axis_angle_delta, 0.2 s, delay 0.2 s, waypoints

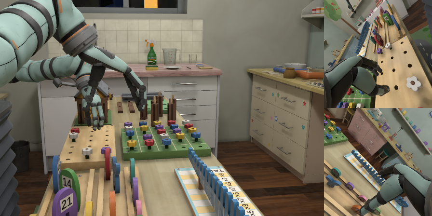R 430 -183 198, 0 0 -100, 100 0 0, 81, tips 13 -10 103, 18 89 104, 3 90 105. L 371 214 55, 1 -1 -100, -50 86 -1, 35, tips 13 -15 105, 20 -63 106, 6 -63 105. Base. Camera 424 -813 334, 15 96 -22, 99 -15 0

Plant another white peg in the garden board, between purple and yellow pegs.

right position: 0.0 -0.1 0.0
left position: -6.1 1.1 -2.0; rotation: 0.64 0.52 -0.56 0.6; gripper: 3.6; thumb: -0.1 0.0 0.0; index: 0.0 0.0 0.0; middle: 0.0 0.0 0.0
base: 0.0 0.0 0.0
